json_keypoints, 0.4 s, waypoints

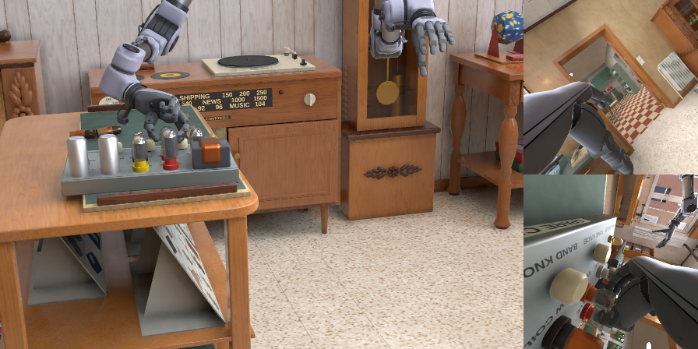R 550 -324 101, 88 22 -43, -26 96 -5, 36, tips 15 20 124, 23 72 125, 5 71 126, -12 43 55, -28 41 50. L 455 282 250, 59 4 -80, -80 5 -59, 96, tips 15 12 123, 26 -105 124, 5 -106 125, -16 -106 122, -40 -102 103. Base. Camera 2304 -29 573, -95 -4 -31, -4 100 -2
{"right": {"points": [445.0, -349.8, 152.2, 557.5, -350.6, 101.8, 542.9, -296.8, 99.2], "thumb": [15.4, 20.4, 124.1], "index": [22.7, 71.8, 125.4], "middle": [5.0, 70.7, 125.7], "ring": [-11.8, 43.1, 55.3], "little": [-27.8, 40.5, 50.3]}, "left": {"points": [383.4, 276.9, 346.7, 408.1, 284.5, 215.9, 501.3, 278.6, 284.7], "thumb": [15.0, 12.0, 123.1], "index": [25.9, -105.4, 124.4], "middle": [5.0, -106.2, 125.3], "ring": [-16.1, -106.3, 121.7], "little": [-39.7, -102.0, 103.2]}, "base": [0.0, 0.0, 0.000]}

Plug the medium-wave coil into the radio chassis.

{"right": {"points": [444.4, -350.1, 193.2, 558.3, -357.5, 142.4, 540.1, -290.7, 139.2], "thumb": [15.3, 16.9, 124.2], "index": [23.6, 77.4, 125.5], "middle": [5.0, 75.5, 125.8], "ring": [-11.7, 39.8, 64.3], "little": [-26.7, 37.3, 58.3]}, "left": {"points": [383.4, 276.9, 346.6, 408.1, 284.4, 215.8, 501.4, 278.6, 284.5], "thumb": [15.0, 11.9, 123.1]}, "base": [0.0, -0.1, 0.000]}
